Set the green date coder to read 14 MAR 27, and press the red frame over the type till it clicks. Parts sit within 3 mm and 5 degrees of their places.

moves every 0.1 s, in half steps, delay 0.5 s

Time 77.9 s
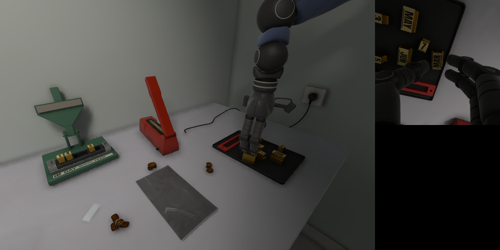C526 R554576367499600501441500419030t500473676i515526678m485525678e649439363

R500506497500500500500e497508500
hold
hold
hold
hold
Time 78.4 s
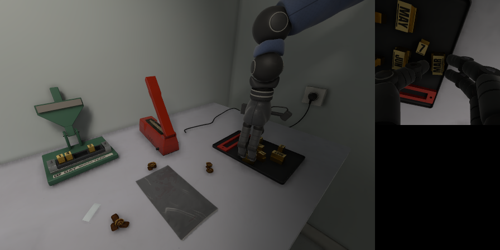C526 R553583367501600500441501419030t500473676i515526678m485525678e646441364

hold
Rt500504501i500495500m500494500
hold
Rt500505500i500495500
Rt500506500i500494500m500494500
Rt500506500i500495500m500494500
Rt500505500i500494500m500499500
Rt500504498i500497498m500496498
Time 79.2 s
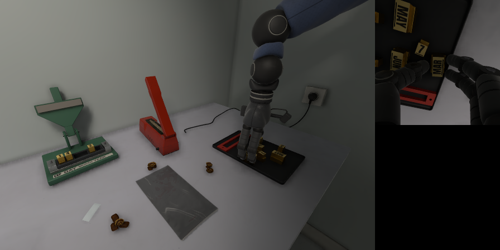C526 R554584367501600500441501419029t500474676i515525678m485525678e646442364

Rt500510495i500492496m500491496
Rt500517492i500488494m500486494
Rt500517492i500487495m500486494
R499490499t500517493i500487495m500486495
R497480497500498500500
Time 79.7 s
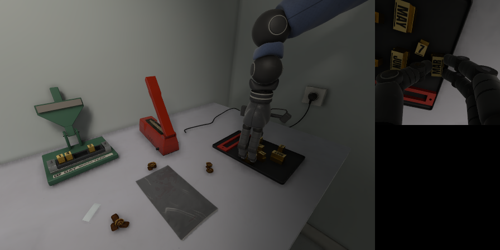C526 R553584367501600500441501419017t500480678i515519679m485518679e646442364

R490466492501496501500
R481452488504494502500
R460442480511488503500
R433442474517480507500e470476511
R412450469525474510500e455482516
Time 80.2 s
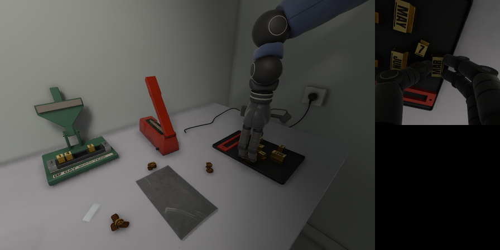C526 R554584367501600500441500419015t500481676i515518678m485518678e646442364

R400460469532472514500e450494516
R395470471537470517500e448508514
R396478475539470519500e451520512
R392480479539468519500e447524510
R389484482536468519500e449530506
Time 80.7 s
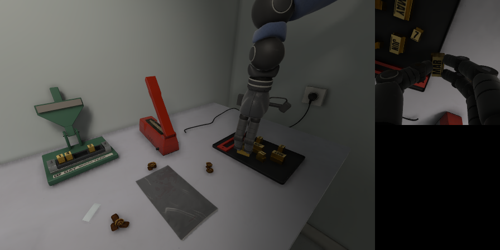C526 R545573364497600507449505414015t500481676i515518678m485518678e643437365

R386488481529468514500e444528507
R383486487521470508500e434518508
R379488491514468501500e423510507
R377490492511468498500e418504504
R378490497509468495500e415496504
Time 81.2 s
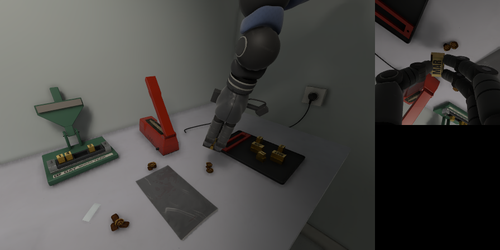C526 R518565359478591535471528408015t500481676i515518678m485518678e627438369

R377492498507468493500e411496500
R377492501503470489500e398488495
R379490504495470480500e386476490
R379492507489470470500
R383496508483470464500
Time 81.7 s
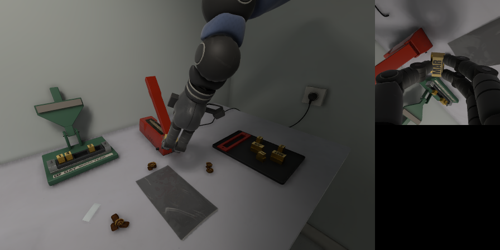C526 R486563356463583541496543410015t500481676i515518678m485518678e605441371

R389494509481472464500
R400494512480474466500
R410496511483476469500e364506448
R416498511486478472500
R419502514487480477500
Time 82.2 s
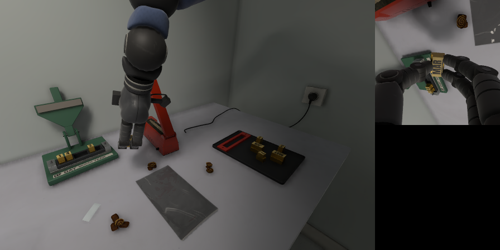C526 R455562357466589530527539412015t500481676i515518678m485518678e574436369

R423504516491482481500
R430510518494486487500
R447512516496490493500
R470514511500494497500
R487512506
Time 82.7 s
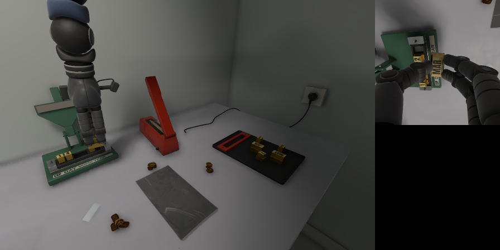C526 R429563360490599508556512418015t500481676i515518678m485518678e538435357

R497504503503498500500
hold
hold
hold
R500502497
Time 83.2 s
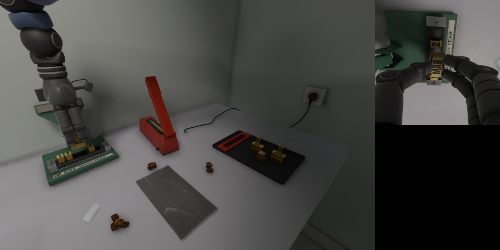C526 R414567364501600499566499425015t500481676i515518678m485518678e512440340

R501506499500500500500
R503514500497500500500
R503518500496498498500
R503520500
R501518499499498499500
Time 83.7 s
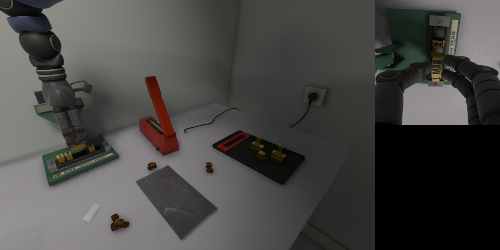C526 R413568364501600500567499425015t500481676i515518678m485518678e511441339

R500514500
R500512497
R500510497
R503510497
R502508496
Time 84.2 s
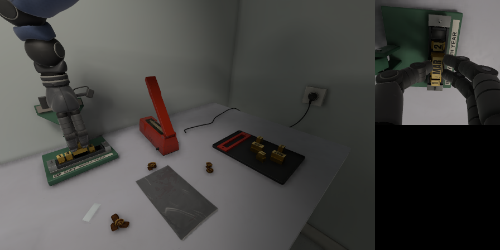C526 R413572365502600498567497426015t500481676i515518678m485518678e510444338

R500504497
hold
hold
hold
R500500497t500508497i500493498m500493497
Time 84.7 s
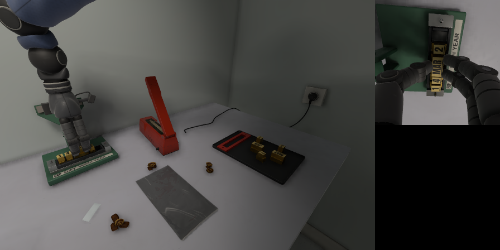C526 R414577365502600498568497426015t500481676i515518678m485518678e509447336

Rt500499500i500499500m500499500
Rt500498500i500501500m500501500
Rt500497500i500503500m500503500
Rt500497500i500504500m500504500
Rt500497500
Rm500503500
hold
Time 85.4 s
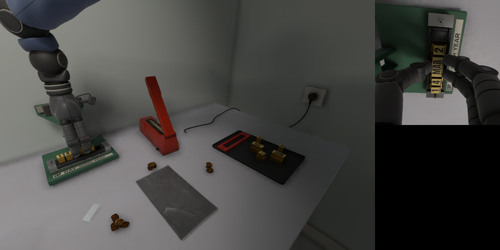C526 R413577365502600498568497426017t500480676i515519678m485519678e508448336

R503490497t500499500i500501500
R506482495
R519474491501502501500
R539470484504504504500
R560472480505504509500i500499500m500499500
R573478480509506513500
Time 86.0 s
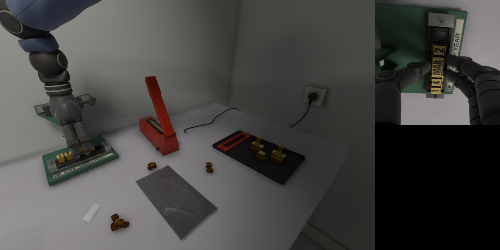C526 R413578365502600498568497426025t500476676i515523678m485523678e508448336

R579484480512508516500
R583488482513508520500
R584490483517508525500e633490561
R590494483520510528500e635494554
R601494484523510531500
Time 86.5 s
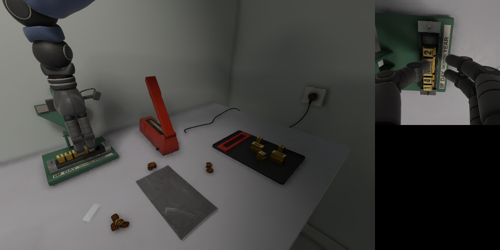C526 R420572363499600501566502425026t500475676i515524678m485524678e521442347

R611498483525512531500
R620494486525514531500
R624500488524512527500e639522520
R625500492515512516500e628514514
R624498494505514506500e613508506
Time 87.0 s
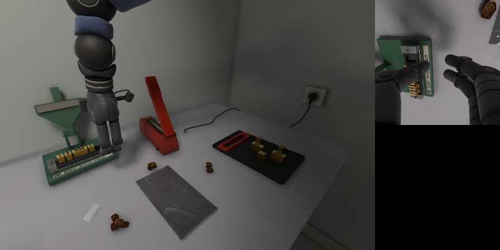C526 R442569359479596517557526422025t500475676i515523678m485523678e555437364

R622500498501514499500e602500505
R622498501500514497500e601496498
R624502503497514497500e607492493
R623500505493514495500
R614498507482510495500
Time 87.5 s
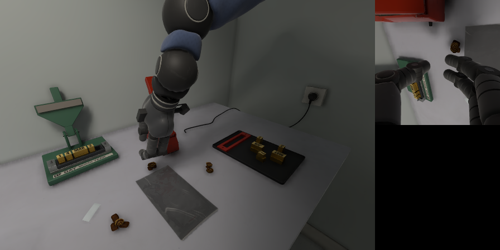C526 R473568357461583540539554425025t500475676i515523678m485523678e591441371

R609500510469508498500
R604500514459506499500e653482461
R605500515452502500500e650476454
R601500519446500503500
R604500522443502506500
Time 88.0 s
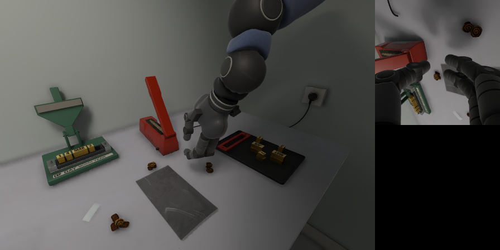C526 R506569357467584543530553420025t500475676i515523678m485523678e619439370

R605504527444502507500
R603506528450502507500
R592510527460502506500e554504470
R575512526474502504500
R553514520486502502500
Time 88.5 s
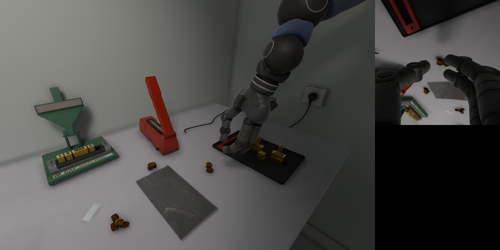C526 R534570360468594511526520406025t500475676i515523678m485523678e657435360

R529516511492500500500
R512514505
hold
hold
R500496497
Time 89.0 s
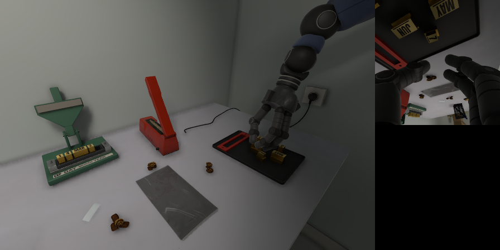C526 R559572367462589476523484404025t500475676i515523678m485523678e677436349

hold
hold
R499504499500504500500m500499500
R497510500500508500500t500503499i500497499m500497499
R499516501500508500500t500502500i500499500m500499500
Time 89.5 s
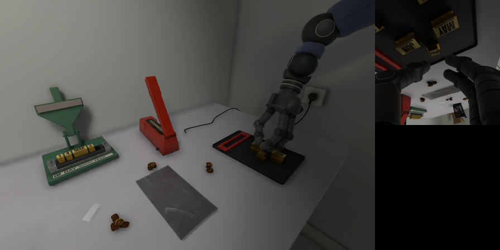C526 R564575368462588472523480405025t500475676i515523678m485523678e677437348

R499520501500506500500t500503499i500497499m500497499
R499522501t500506498i500495498m500495498
R499520499t500500501i500501500m500501500
R497514497t500498501i500502501
R497508497
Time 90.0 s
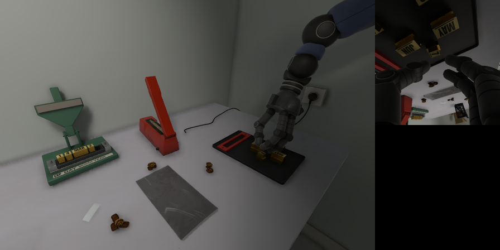C526 R564577369461588473521480404024t500475676i515522678m485522678e678438348

R499502499
hold
R500498497
hold
Rt500504500i500496500m500497500
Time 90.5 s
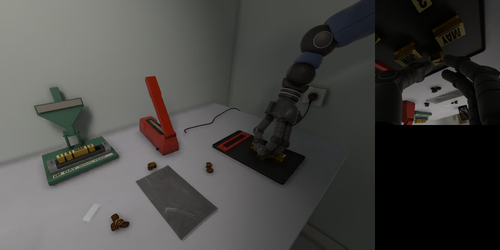C526 R563583369461588474518480404019t500478676i515520677m485520677e676441349

Ri500495500m500496500
Rt500504500i500495500m500496500
Rt500504500i500495500m500496500
Rt500501500i500498500m500499500
Rt500506498i500495498m500496499
Rt500511495i500491496m500493497
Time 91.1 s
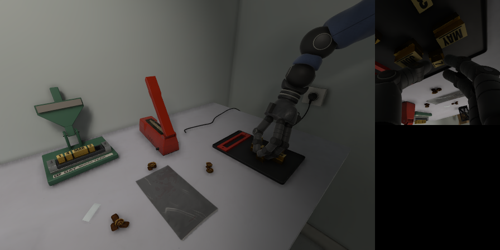C526 R563583369461588474518480404020t500478676i515520678m485521678e676441349

Rt500513494i500490495m500492496
R500496497t500513495i500488495m500493497
R500488497500502500500t500510496i500487495m500496499
R496476496501504499500t500509497i500485495e504486496
R486458491502510496500
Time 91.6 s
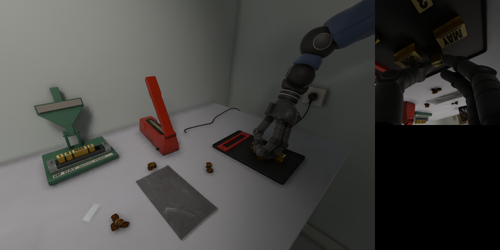C526 R563583369461588474518480404013t500481676i515517678m485516677e676441349

R472446487502518493500
R453446481503530489500
R430448477509544486500
R414456473516556485500e461494525
R404464474523564487500e437494541
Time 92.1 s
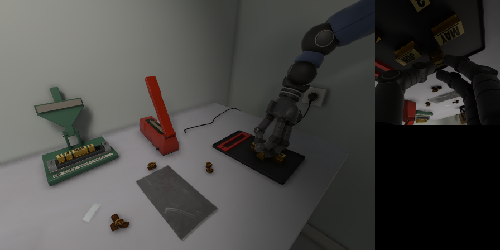C526 R563580369461589476516480403006t500485675i515519678m485508674e677440349

R401472477527568494500e417502548
R399476481530568503500e404522549
R400482482526566511500
R400486485523564517500e382550545
R394488488514564525500
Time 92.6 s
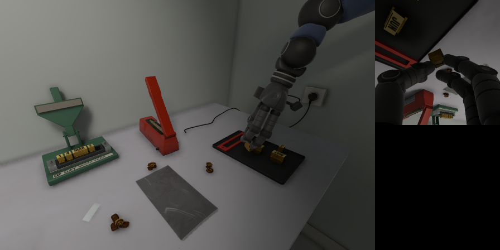C526 R547569365465594498478489403006t500484675i515518679m485508674e673437351

R390490489503562533500
R391490493488558535500
R393490497480556537500e420532510
R391492502475556538500
R391494502474556537500
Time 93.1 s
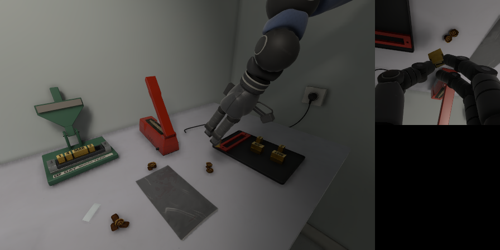C526 R521564362470587538426504433006t500485675i515519679m485508674e646442364

R389494503472556531500i500484494m500499500
R389494506472556525500e395514503
R398494506477554513500e371494503
R408494505480552499500e351492497
R416494506482550492500e346498485
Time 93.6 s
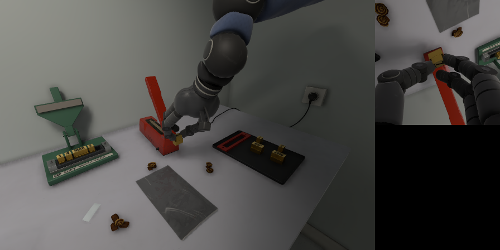C526 R492562362465583543407470481006t500485675i515519679m485508674e620452369

R422496506486548488500e345500475
R426496508491548484500e343494467
R427496506494548484500e338492455
R433498507498544483500e344470450
R439500507501540483500e346446443
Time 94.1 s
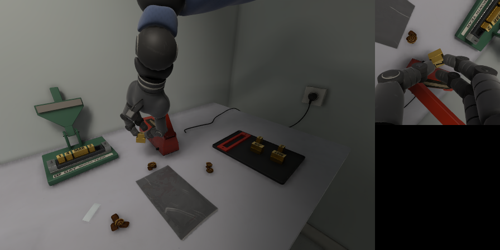C526 R465562364474588540415460534006t500484675i515518679m485507674e588456369

R439498510502538485500e350440433
R440498511504536486500e358454423
R443500514506536489500e367472415
R444502513506534492500e376488410
R444504516507530493500e386504404
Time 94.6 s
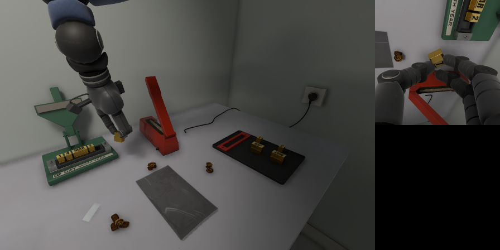C526 R448562366503592538432473569006t500484675i515518679m485507674e548452360

R443512517507526496500e396526400
R454514515507518499500e419538417
R474514510506510500500e449536444
R490512507e475528469
R499506501503500500500
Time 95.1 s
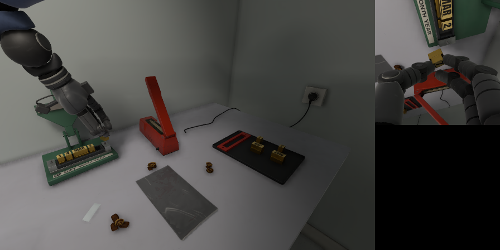C526 R433563370525590536456477587006t500484675i515518679m485507674e512441340

hold
hold
hold
Rt500509497i500483493
hold
